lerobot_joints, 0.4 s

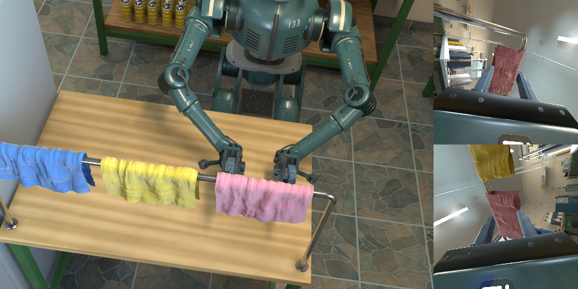R joints 81 17 -115 72 -46 -84 41, 676 -90 1032, 82 0 58, 58 -1 -82, 49. L joints 86 14 -124 73 -38 -88 46, 672 87 1027, 82 0 57, -57 1 82, 49. Torso joints 335. Base. Camera 1479 -118 2210, -61 -1 -79, -11 99 7
{"right_j1.pos": 81.1, "right_j2.pos": 16.8, "right_j3.pos": -114.5, "right_j4.pos": 72.4, "right_j5.pos": -46.1, "right_j6.pos": -83.6, "right_j7.pos": 41.3, "right_grip.pos": 45, "left_j1.pos": 86.1, "left_j2.pos": 14.0, "left_j3.pos": -124.2, "left_j4.pos": 73.4, "left_j5.pos": -38.5, "left_j6.pos": -88.1, "left_j7.pos": 45.9, "left_grip.pos": 45, "t1.pos": 334.7, "forward.pos": 0.0, "left.pos": 0.0, "turn_left.pos": 0.0}

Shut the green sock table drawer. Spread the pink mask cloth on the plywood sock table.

{"right_j1.pos": 81.9, "right_j2.pos": 15.9, "right_j3.pos": -113.6, "right_j4.pos": 69.4, "right_j5.pos": -45.3, "right_j6.pos": -80.5, "right_j7.pos": 42.0, "right_grip.pos": 45, "left_j1.pos": 86.4, "left_j2.pos": 13.3, "left_j3.pos": -123.4, "left_j4.pos": 70.1, "left_j5.pos": -37.9, "left_j6.pos": -84.8, "left_j7.pos": 46.8, "left_grip.pos": 45, "t1.pos": 334.8, "forward.pos": 0.0, "left.pos": 0.0, "turn_left.pos": 0.0}
